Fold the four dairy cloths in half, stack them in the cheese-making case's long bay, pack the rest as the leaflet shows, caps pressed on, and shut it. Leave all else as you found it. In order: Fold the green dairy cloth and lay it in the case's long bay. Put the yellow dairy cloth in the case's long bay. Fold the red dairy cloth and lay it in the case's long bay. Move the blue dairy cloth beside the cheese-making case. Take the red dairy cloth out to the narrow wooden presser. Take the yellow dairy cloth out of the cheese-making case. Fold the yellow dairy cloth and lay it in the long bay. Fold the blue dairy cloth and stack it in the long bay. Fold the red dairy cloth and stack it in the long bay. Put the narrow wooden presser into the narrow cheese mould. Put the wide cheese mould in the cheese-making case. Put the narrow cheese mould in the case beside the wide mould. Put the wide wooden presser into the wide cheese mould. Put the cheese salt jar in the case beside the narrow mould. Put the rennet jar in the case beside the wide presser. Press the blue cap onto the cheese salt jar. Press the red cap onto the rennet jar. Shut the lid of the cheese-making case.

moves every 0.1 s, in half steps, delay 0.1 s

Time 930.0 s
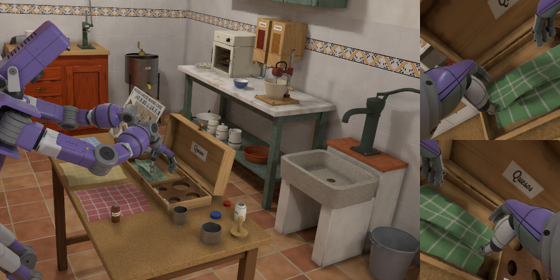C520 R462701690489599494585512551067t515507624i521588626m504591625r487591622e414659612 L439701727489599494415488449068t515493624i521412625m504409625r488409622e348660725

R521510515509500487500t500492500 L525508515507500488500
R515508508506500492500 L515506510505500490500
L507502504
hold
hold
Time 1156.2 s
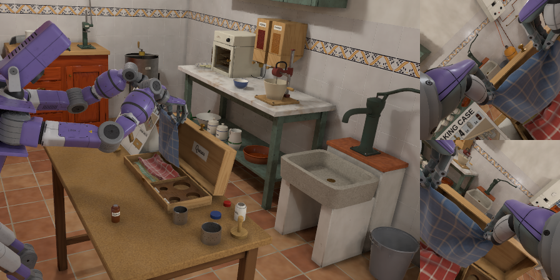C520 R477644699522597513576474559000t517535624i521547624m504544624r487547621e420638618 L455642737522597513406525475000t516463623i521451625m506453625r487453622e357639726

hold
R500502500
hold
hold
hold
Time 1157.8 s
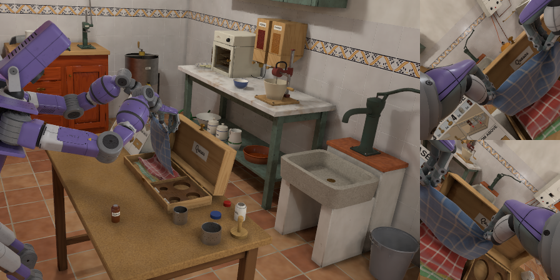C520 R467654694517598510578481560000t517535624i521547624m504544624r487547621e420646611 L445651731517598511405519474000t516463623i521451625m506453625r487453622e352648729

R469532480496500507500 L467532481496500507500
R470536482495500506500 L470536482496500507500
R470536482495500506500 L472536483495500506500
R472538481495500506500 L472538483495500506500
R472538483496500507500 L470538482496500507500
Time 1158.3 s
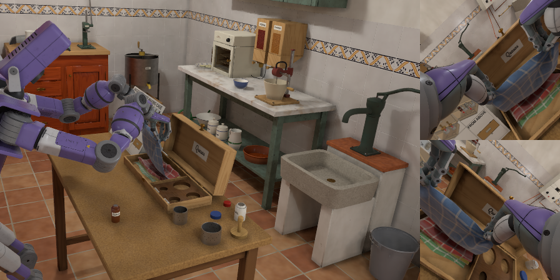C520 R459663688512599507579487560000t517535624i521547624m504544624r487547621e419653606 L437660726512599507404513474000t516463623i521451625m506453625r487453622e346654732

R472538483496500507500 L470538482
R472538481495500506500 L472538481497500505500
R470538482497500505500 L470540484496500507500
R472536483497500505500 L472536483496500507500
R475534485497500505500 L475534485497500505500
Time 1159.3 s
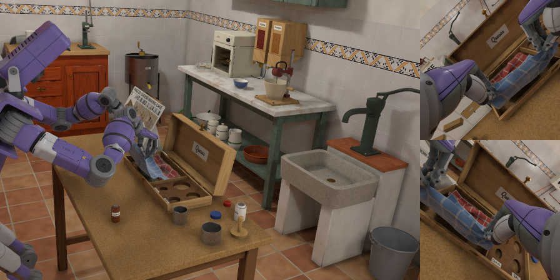C520 R446679681503600502579496561000t517535624i521547625m504544624r487547621e415663597 L424676719503600502404504473000t516463623i521451625m506453625r487453622e337665732

hold
hold
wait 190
R507488504 L508488506499500498500
R518472511501500498500 L518472511501500496500
R530456518504500493500 L530456518503500495500
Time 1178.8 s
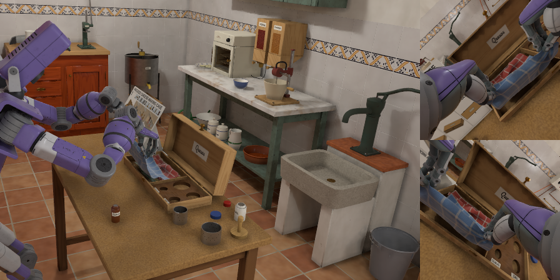C520 R447677681503600502580496561000t517535624i521547625m504544624r487547621e416663598 L425674719504600502404505473000t516463623i521451625m506453625r487453622e337665732

R538444524504498493500e515462523 L538444524505500494500
R543436527504500493500e516454526 L543436527506500492500
R545430526505500490500 L546430528505500490500
R543428525507500489500 L543428527505500490500
R540428523507500489500 L538428524507500489500
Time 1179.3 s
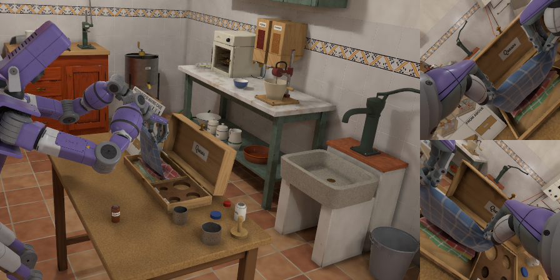C520 R458661688511599506579488561000t517535624i521547625m504544624r487547621e419653604 L436658726510599506404512473000t516463623i521451625m506453625r487453622e346655731

R536426523505500490500 L536426523507500489500
R530426518505500490500 L530426518507500489500
R506440505505500490500 L505440503505498490500
R477462486 L475462485502496493500
R449482469503502497500 L447482470501494496500
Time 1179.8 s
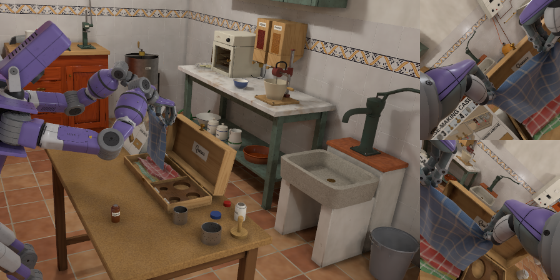C520 R464644692519598511577479560000t517535624i521547624m504544624r487547621e421643611 L442641729519598511406521473000t516463623i521451625m506453625r487453622e352644730

R433492457 L432492460499494498500e472516519
R426498453500502500500 L424498456498494501500
R424498454 L421498452498494501500
R424500454499502502500e502510470 L421500452498492501500
R426506453e502508472 L424504454497492503500e473496523
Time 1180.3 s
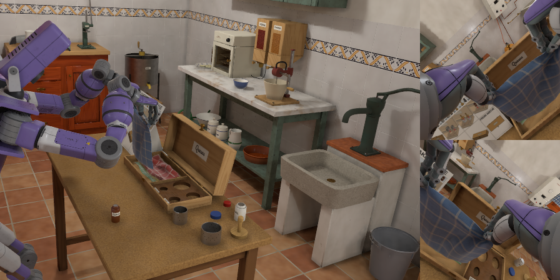C520 R446642681520597512578476558000t517535624i521547624m504544624r487547621e421647603 L424639719520597512408523468000t516463623i521451625m506453625r487453622e346649734

R428514455497502505500e505498467 L426512455497494503500e463474536
R426522455497504505500e506488458 L424522456497494505500e456466540
R429524457497504505500e508478456 L426526455495494506500e458462535
R429528457495502506500e506474457 L426528455493494506500e461458530
R429534457496502507500e506468457 L429534457494494508500e464458527
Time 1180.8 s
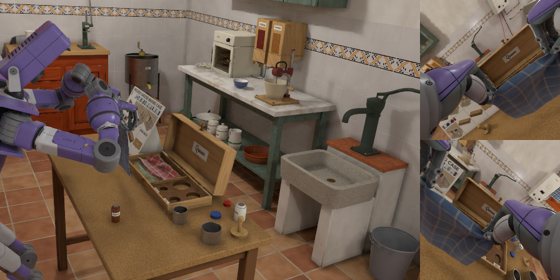C520 R427646669518598511580479556000t517535624i521547625m504544624r487547621e422646593 L404643707518598511410521462000t516463623i521451625m506453625r487453622e336644742

R432536460495502510500e506462458 L432536460494496508500e469456522
R439536464495502510500e506462465 L439536464495498510500e474460518
R451530469496502507500e503466474 L449530469494498508500e483464511
R463524475496500507500e503474482 L464524477496498507500e489474505
R476516484e502484491 L477514486497498505500e494484502
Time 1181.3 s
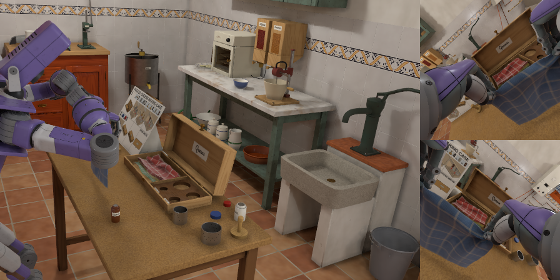C520 R411655660513599507582485556000t517535624i521547625m504544624r487547621e424637583 L388652697512599507410514458000t516463623i521451625m506453625r487453622e329633748

R488508493499500502500e501492498 L489506493e498492501
L497502497499500502500
hold
hold
hold
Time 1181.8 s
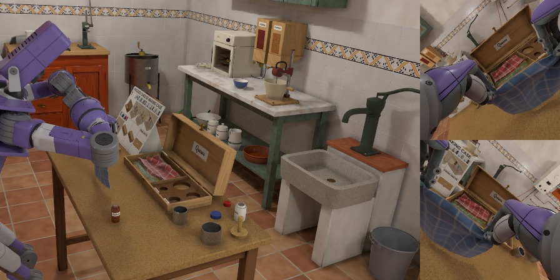C520 R409656658511599507582487556000t517535624i521547625m504544624r487547621e424635582 L386653696510599507410512458000t516463623i521451625m506453625r487453622e328631748

hold
hold
hold
hold
hold
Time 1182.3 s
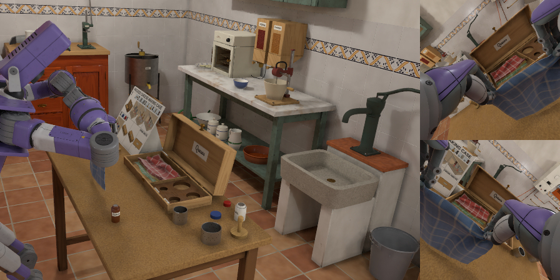C520 R409656658511599507582487556000t517535624i521547625m504544624r487547621e424635582 L386653696510599506410512458000t516463623i521451625m506453625r487453622e328631748

hold
hold
hold
hold
hold
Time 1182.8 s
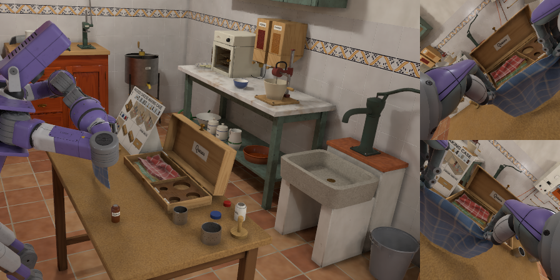C520 R409656658511599507582487556000t517535624i521547625m504544624r487547621e424635582 L386653696510599506410512458000t516463623i521451625m506453625r487453622e328631748

hold
hold
hold
hold
hold
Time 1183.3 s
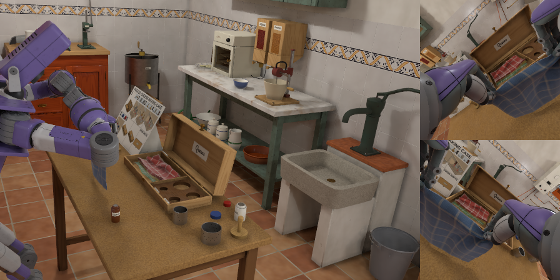C520 R409656658511599507582487556000t517535624i521547625m504544624r487547621e424635582 L386653696510599506410512458000t516463623i521451625m506453625r487453622e328631748

hold
hold
hold
hold
hold
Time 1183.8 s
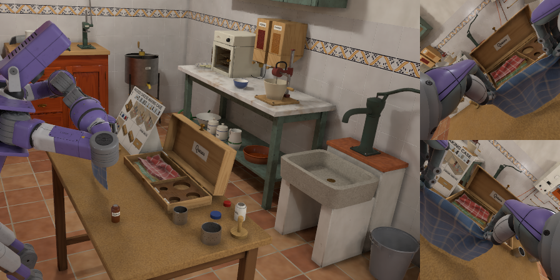C520 R409656658511599507582487556000t517535624i521547625m504544624r487547621e424635582 L386653696510599506410512458000t516463623i521451625m506453625r487453622e328631748

hold
hold
hold
hold
hold
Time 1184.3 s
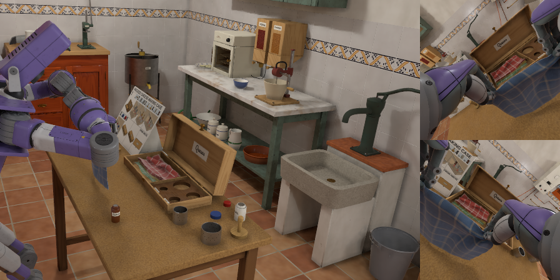C520 R409656658511599507582487556000t517535624i521547625m504544624r487547621e424635582 L386653696510599506410512458000t516463623i521451625m506453625r487453622e328631748

hold
hold
hold
hold
hold
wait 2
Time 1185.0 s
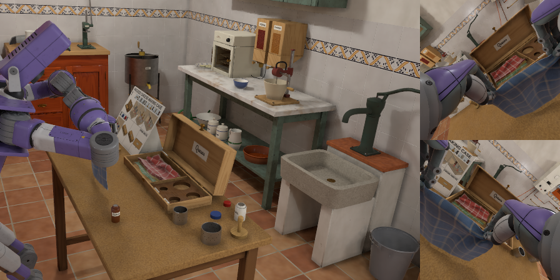C520 R409656658511599507582487556000t517535624i521547625m504544624r487547621e424635582 L386653696510599506410512458000t516463623i521451625m506453625r487453622e328631748

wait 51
R500508500499500502500 L500508500498500501500e494498502
R502520501497500505500e500498492 L501518502497500503500e488496503
R505532503496500507500e498494488 L501526504496500507500e487496506
R509538503494500508500e498502488 L506530505494500508500e490502501
R520534511495502506500e498512494 L518530511497498505500e494510502
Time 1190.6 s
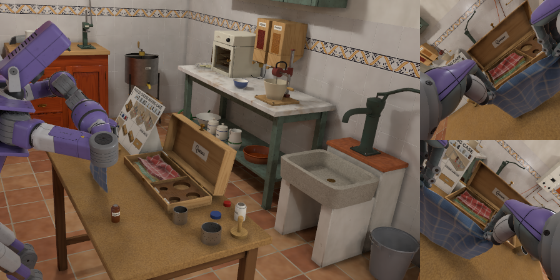C520 R409661658507600504582492556000t517535624i521547625m504544624r487547621e424635580 L386657696507600504410508457000t516463623i521451625m506453625r487453622e327630749

R530528518e498514499 L530526518499496502500
R536522523502502499500e498512501 L536522523500494500500
R540520523502504499500 L539518526501494498500
R538522522 L538522524501496498500
R536526523502502499500 L536526523499496498500
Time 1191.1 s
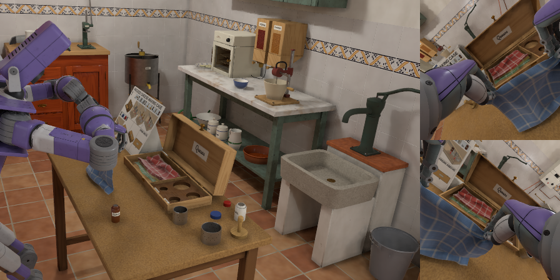C520 R418668664505600503584494554000t517535624i521547625m504544624r487547621e423638580 L395664701505600504412506454000t516463623i521451625m506453625r487453622e327634748

R535532521 L533532521
R532534518500502500500 L533534519500498500500
R530536518 L533536519500498500500
R531536520500502500500 L533536519498498501500
R533536519500502500500 L531536520498498501500
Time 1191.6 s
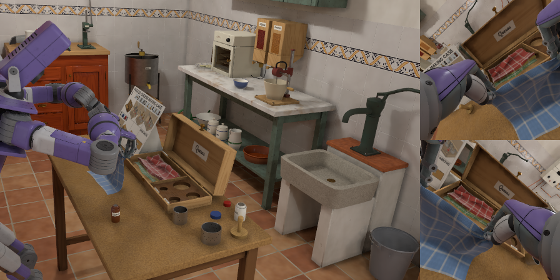C520 R427677669505600503585495553000t517535624i521547625m504544624r487547621e423642582 L404672707505600503413506451000t516463623i521451625m506453625r487453622e327638747

R530536518 L530536518500496500500
R532536518501502502500 L530536518
R530536518 L530534518498498501500
R528532519 L528532519
R523526514500500500500 L524526516500498500500
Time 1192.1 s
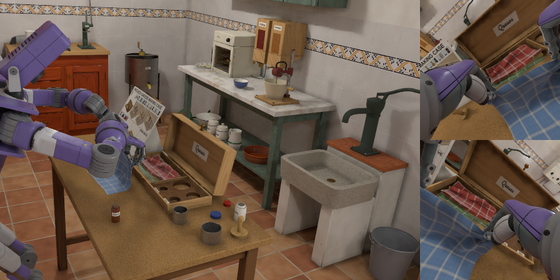C520 R435686674503600502586496552000t517535624i521547625m504544624r487547621e422647584 L412682712503600502414504449000t516463623i521451625m506453625r487453622e329643746

R517518509 L515518510500498500500
R512514507500502500500 L510514505
L505506503
L502502501
hold
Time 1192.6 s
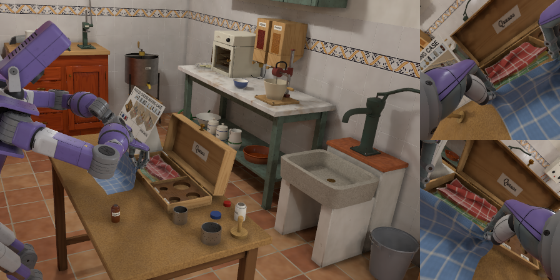C520 R438690676503600502586496551000t517535624i521547625m504544624r487547621e421649587 L415686714503600502414504449000t516463623i521451625m506453625r487453622e331645745

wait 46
R495504497498500501500 L493504496501500502500
R488510493497500503500 L485510490499500502500
R478516490497500505500 L475516485497500505500
R475520487497500505500 L467520481497500505500
R472526483497498505500 L462526478495498506500
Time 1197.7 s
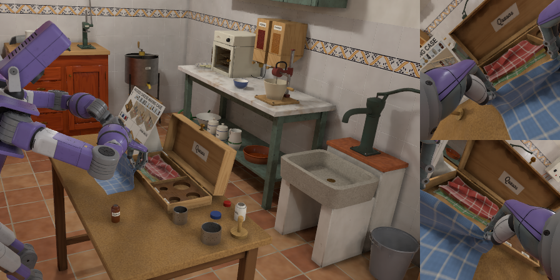C520 R436692675501600501586499551000t517535624i521547625m504544624r487547621e421650586 L412688712501600501414502449000t516463623i521451625m506453625r487453622e330646745

R472526483496498507500 L462530476496498507500
R475526485496498507500 L464530477496498507500
R475526485495496506500 L464532477496498507500
R472526483495496506500 L462532478496496507500
R470524484496496507500 L462532478496496507500
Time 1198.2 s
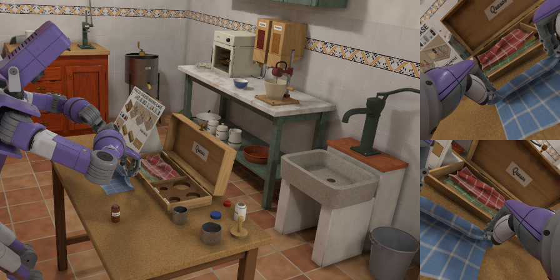C520 R429699670496600497585505553000t517535624i521547625m504544624r487547621e420653583 L402695706496600497415495447000t516463623i521451625m506453625r487453622e326651745

R471526486496496507500 L464532477496496507500e491512498
R473524485498496507500 L465534479498496507500e493512498
R475522487498496507500 L470530482497496505500e493512498
R477520486497496505500 L472528483497496505500
R483512491497498505500 L480518489497498505500
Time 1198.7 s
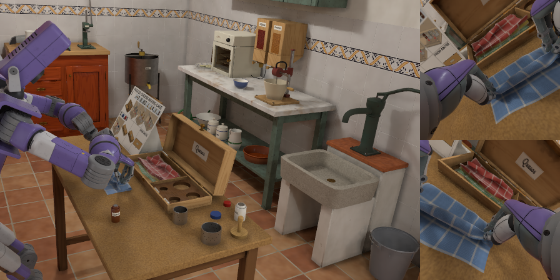C520 R421705666490599494582512556000t517535624i521547625m504544624r487547621e418656580 L392704700490599494418489444000t516463623i521451625m506453625r487453622e324655744

R488508495 L488512493
R495504497
R498502499500498500500
L500500500500498500500
hold
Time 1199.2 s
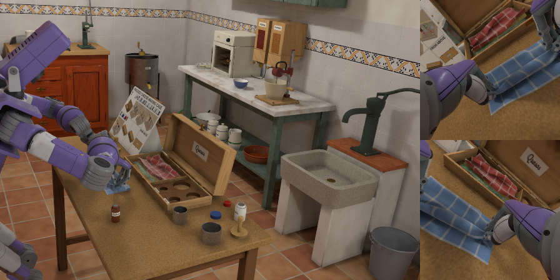C520 R418707665488599493581514557000t517535624i521547625m504544624r487547621e418657579 L389707698488599493419486444000t516463623i521451625m506453625r487453622e323656744

hold
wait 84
L502500499
R505494503499502498500 L507492502502502499500
R510486505501502498500 L512484507501502498500
R515476508503502495500 L520474513503502495500
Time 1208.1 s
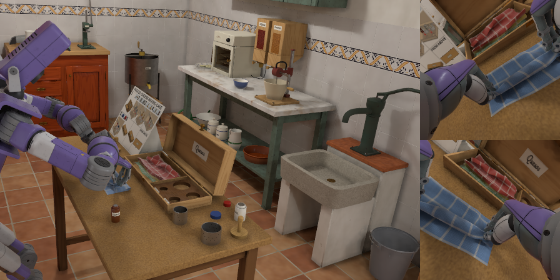C520 R419706665489599493582513556000t517535624i521547625m504544624r487547621e418657579 L390706699489599494418487444000t516463623i521451625m506453625r487453622e324656744

R519470509502504493500e508482506 L526468517502504493500
R524466512504504493500 L533464519504504493500
R527466515504504493500 L536464523504504493500
R530474516504502493500 L540470523504504493500
R535478519504502493500 L543476527504502493500
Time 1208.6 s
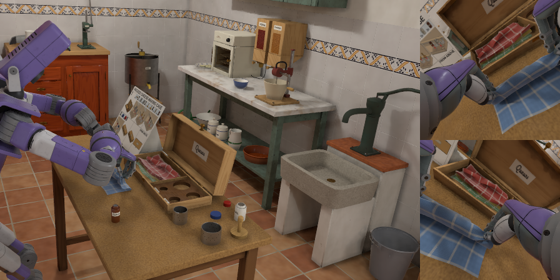C520 R425698668495600496584506554000t517535624i521547625m504544624r487547621e419653581 L398697704494600497416494446000t516463623i521451625m506453625r487453622e325652745

R536482523505502494500 L545480526504502493500
R533486521505502494500 L540484523504502493500e513486500
R517500509501502498500 L520500513501500498500
R499516498499502502500 L500518500499500502500
R485530490497500505500 L482532489495500506500
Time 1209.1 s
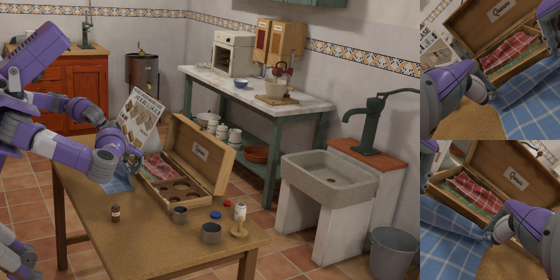C520 R432696672498600499585502553000t517535624i521547625m504544624r487547621e420652584 L407694709498600499415498447000t516463623i521451625m506453625r487453622e328649745

R475534485496498507500e495508491 L470536484496500507500
R467534481494498508500e495508491 L465536479496498507500
R467530481494498508500e495508489 L462534478494496508500
R470526482496496507500 L467532479494496508500
R475522485496496507500 L470528482496498507500
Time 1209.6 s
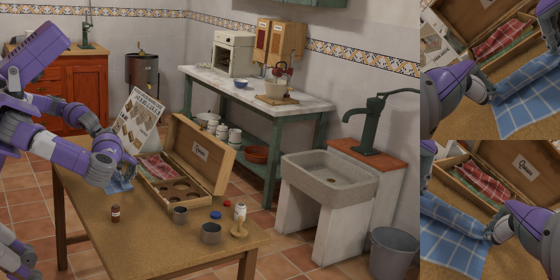C520 R425704668492600495584510554000t517535624i521547625m504544624r487547621e419655582 L399703704492600495417490446000t516463623i521451625m506453625r487453622e326653744

R482516489498498507500 L480518487498498507500
R489510493499498504500 L488512493
L494506495
R498502499
hold
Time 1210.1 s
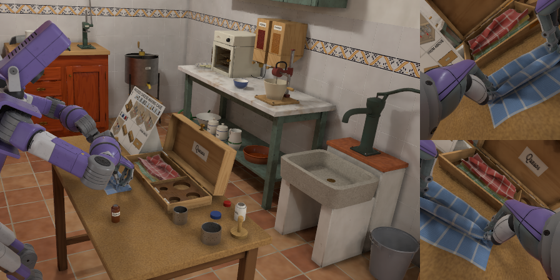C520 R421707666488599493582514556000t517535624i521547625m504544624r487547621e418656580 L395707701488599493418486445000t516463623i521451625m506453625r487453622e324656743

L500500500
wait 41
Rt502529487i497482491m501493496 Lt503473488i497520490m499509495
Rt501520492i498491495m500501498r500505501 Lt502481493i498511495m499502498r500495501
Rt499502499i500509501m500511501r500511501 Lt500499499i500493500m498489500r500487501
Rt499489501i500520501m500522503r500520501 Lt499512501i500483501m498478501r500479500
Rt499486501i501519500m501518501r500515500 Lt500515501i501480499m499479501
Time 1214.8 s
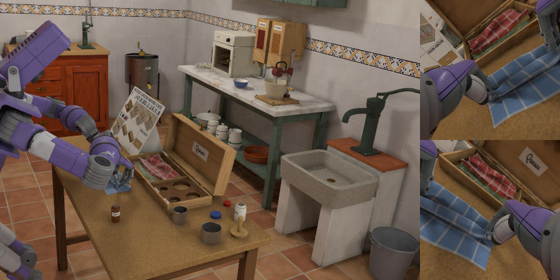C520 R421707666488599493582514556000t516537623i520552625m504551624r487554622e418656580 L395707701488599493418486445000t515462623i520447626m505448625r487445623e324656743

Ri501517500m500513500r501508499 Lt500515502m499486500
Rt500494500i500507500m500508499r501506499 Lt500506501i500493500r500495499
Rt500499500i500502500m500505500
Rr500504500 Lt500499500
Ri500499500 Li500501500
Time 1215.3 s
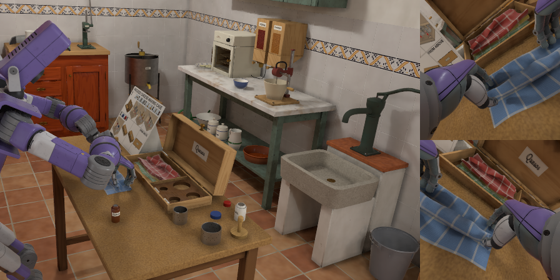C520 R421707666488599493582514555032t515523624i521571625m504570625r488570621e418656580 L395707701488599493418486445032t515477625i521429626m504430625r487430621e324656743

hold
L498500499
hold
R498500499
hold
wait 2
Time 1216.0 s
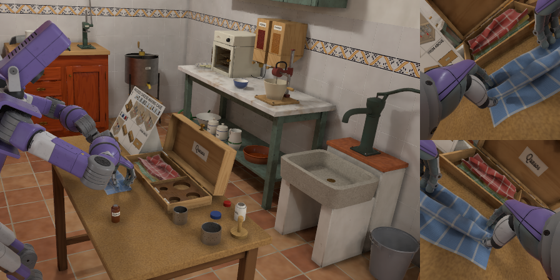C520 R421707666488599493582514556031t515524624i521570625m504570625r488570621e418656580 L394707701488599493418486445031t515476624i521430626m504430625r487429621e324656743

hold
R498484501501502498500 L498484499501500498500
R498464501503502495500 L498466499503502495500
R506448505504504493500 L507450504504504493500
R518444511503504491500 L523444514503504491500
R536448523503506491500 L543448527503506491500e512470507
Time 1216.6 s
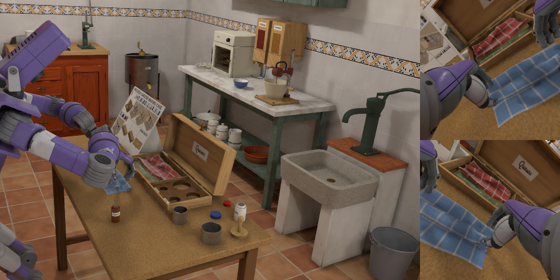C520 R421699666492600496584509554031t515524624i521570625m504570625r488570621e419654580 L395699702492600495416491446031t515476624i521430626m504430625r487429621e324654744

R551458531503506491500e513476523 L561456536506506492500e520470504
R560462534506506492500e512476526 L568462538506506492500e523476499
R563464536506506492500e508480527 L573464541506506492500e522480496
R566476539e505486532 L573476543503504495500e527486492
R569488542e505490538 L576490544e532490488
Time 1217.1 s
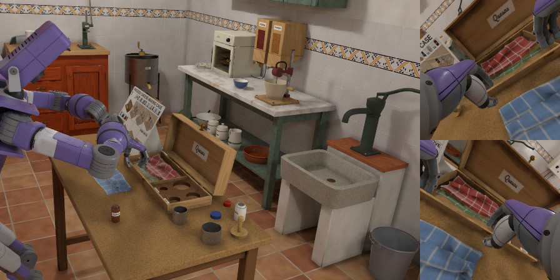C520 R436689675499600500587501550031t515524624i521570625m504570625r488570621e422649586 L412689711499600500413499450031t515476624i521430626m504430625r487429621e329647745

R574498545e502492541 L578498546e535494485
R573500543501500498500e500492544 L576500546501500498500e536494481
R566500539e500492542 L567500543e534494482
R556502533 L559500537
R538500524 L541500525
